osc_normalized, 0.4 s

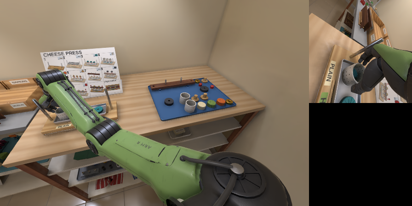R 724 62 946, 17 -17 -97, 69 72 -1, 67, tips 14 5 124, 24 87 125, 7 88 125, -10 41 64. Base. Head -38 41. Camera 117 -52 1352, 59 -46 -66, -61 -79 0

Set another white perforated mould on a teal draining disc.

[-0.007, -0.035, 0.403, 0.009, 0.001, -0.084, -0.41, 0.000, 0.000, 0.000, 0.000, 0.000, 0.000, 0.000, 0.000, 0.000, 0.000, 0.000, 0.000, 0.000, 0.000, 0.000, 0.000, 0.000]
